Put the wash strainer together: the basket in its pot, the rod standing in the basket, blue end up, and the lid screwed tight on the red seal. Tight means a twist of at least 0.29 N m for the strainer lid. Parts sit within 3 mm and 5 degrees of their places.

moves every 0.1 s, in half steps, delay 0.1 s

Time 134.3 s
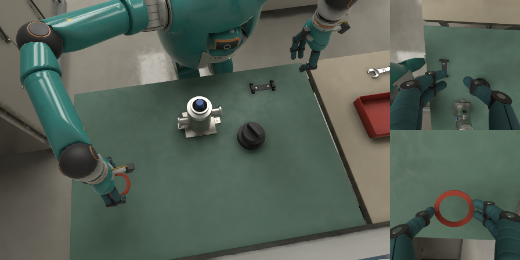C567 R443687286503600499530498405069t500454645i512540647m488541646e410620353 L578660370499600500515500401030t500524645i512477646m488477647e635601418

R563456563500464498500
R565456563500464498500
R567460566500466498500
R567462566500466498500
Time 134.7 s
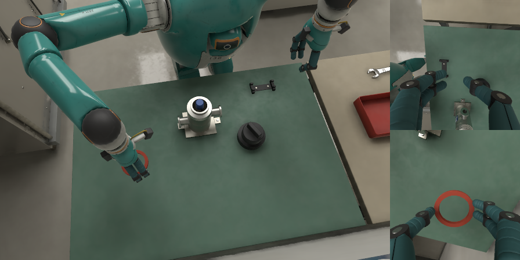C567 R457677300504600499555496417069t500454645i512540647m488541646e406620357 L578660370499600500515500401030t500524645i512477646m488477647e635601418

R567464566500464496500
R567466566498464496500
R569470566498464498500
R571472568498464498500e521480490
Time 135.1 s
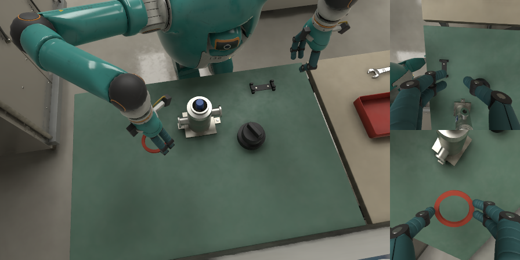C567 R472669315507600498575494435069t500454645i512540647m488541646e406618358 L578660370500600500515500401030t500524645i512477646m488477647e635601418

R571476568498464498500e523480488
R569482568498464498500
R571488568498464498500
R571498570498466498500
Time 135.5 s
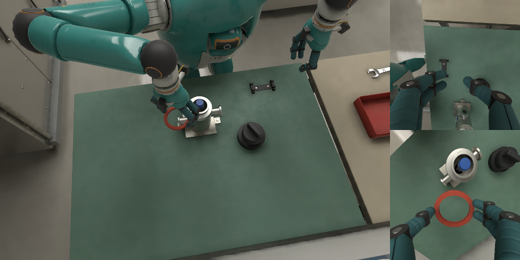C567 R488664330508600498590492458069t500454645i512540647m488541646e412613355 L578660370500600500515500401030t500524645i512477646m488477647e635601418

R564518561498468496500
R553534550498470496500
R533538532498476498500
R515532514498484498500
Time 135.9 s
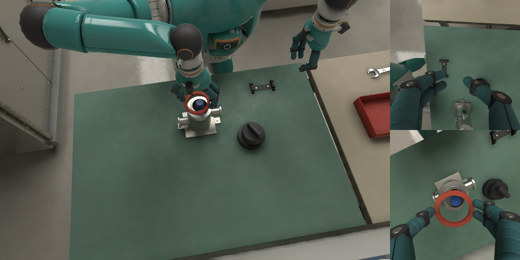C567 R501669342510599498598490481069t500454645i512540647m488541646e420607353 L578660370500600500515500401030t500524645i512477646m488477647e635601418

R504518502
R500506500
hold
hold
R498506502502500500500
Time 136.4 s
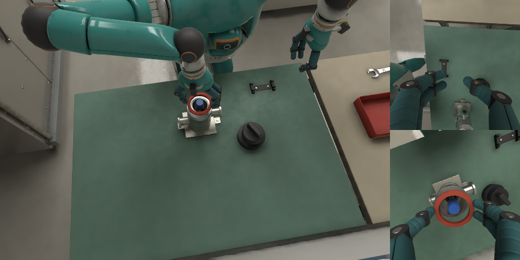C567 R502672343511599498598489485069t500454645i512540647m488541646e422607352 L578660370500600500515500401030t500524645i512477646m488477647e635601418

R497512506
R498514504
R500512502
R502510500
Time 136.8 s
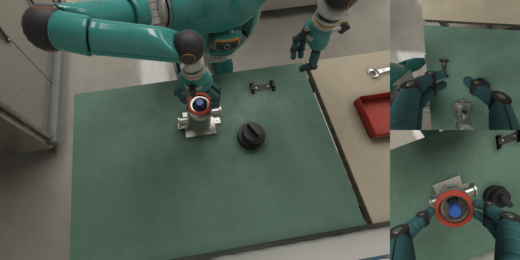C567 R501674344511599499598489485069t500454645i512540647m488541646e421607352 L578660370499600500515500401030t500524645i512477646m488477647e635601418

R502510500500500502500
R502510500501500506500
R504510498501500512500
R502512498502500514500
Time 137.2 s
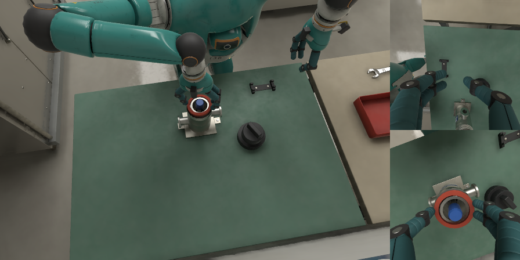C567 R502676344509600499599491486069t500454645i512540647m488541646e423606351 L578660370500600500515500401030t500524645i512477646m488477647e635601418

R504510500503500512500t500507500i500496500m500494500e530494487
R502508500501500508500t500506500m500497500
R500510500t500505500i500499501m500498501
Rt500504500i500500501m500499501
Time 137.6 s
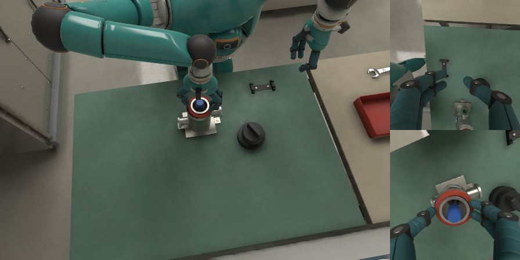C567 R502677344501600500599499485061t500457646i512534646m488536646e429605349 L578660370500600500515500401030t500524645i512477646m488477647e635601418

Rt500503500i500501501m500500501
hold
Rt500501500i500505501m500503501
Rt500496500i500511501m500509501
Rt500493500i500515501m500513501
Rt500493500i500516501m500515501
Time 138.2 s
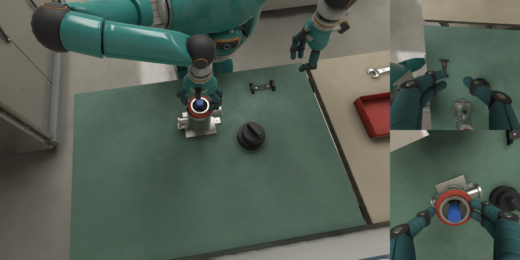C567 R502677344501600500599499485064t500454646i512535646m488537646e429605349 L578660370500600500515500401030t500524645i512477646m488477647e635601418

Ri500518500m500516500
Ri500510500
Ri500502500m500502500
Rm500499500
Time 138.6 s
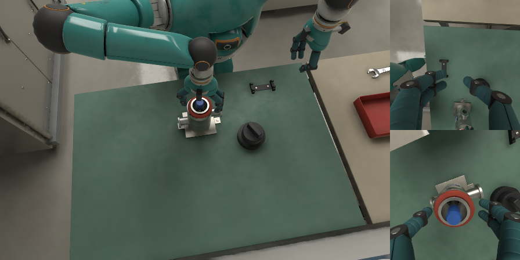C567 R502678344500600500599500486086t500449646i512552647m488552646e429605348 L578660370499600500515500401030t500524645i512477646m488477647e635601418

Ri500498500m500498500
hold
hold
R500490500
R500474500
